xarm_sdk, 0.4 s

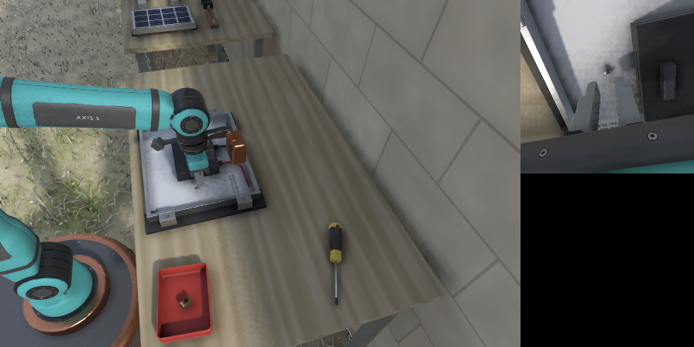R 524 -164 41, 0 0 -100, 32 95 0, 19. Camera 293 -721 734, 41 52 -75, 80 -60 3
arm.set_servo_cartesian([524.4, -164.2, 41.3, 180.0, -0.2, 161.3])
arm.set_gripper_position(149)

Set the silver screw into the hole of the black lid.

arm.set_servo_cartesian([525.2, -163.1, 16.0, 180.0, -0.3, 165.4])
